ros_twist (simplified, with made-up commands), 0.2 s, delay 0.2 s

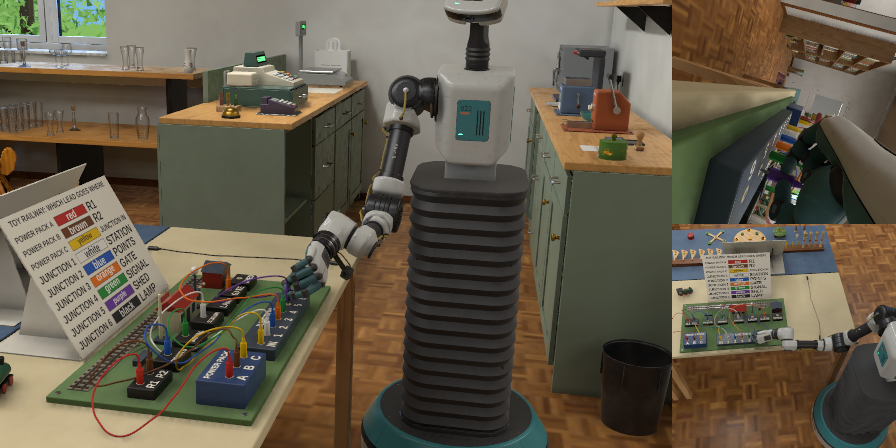R 671 -365 821, 52 -73 -44, 82 58 0, 0, tips 17 36 106, 19 56 108, 7 45 63, -10 43 56, -22 42 51. Base. Camera 2226 37 1416, -95 -18 -26, -19 98 2

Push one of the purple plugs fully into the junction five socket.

twist: {linear: {x: -0.001, y: 0.000, z: -0.013}, angular: {x: 0.00, y: 0.00, z: 0.00}}
gripper: {position: 0.000}
thumb: {thumb_x: 0.000, thumb_y: 0.000, thumb_z: 0.000}
index: {index_x: 0.000, index_y: 0.000, index_z: 0.000}
middle: {middle_x: 0.000, middle_y: 0.000, middle_z: 0.000}
ring: {ring_x: 0.000, ring_y: 0.000, ring_z: 0.000}
little: {little_x: 0.000, little_y: 0.000, little_z: 0.000}
cmd_vel: {linear: {x: 0.000, y: 0.000}, angular: {z: 0.00}}
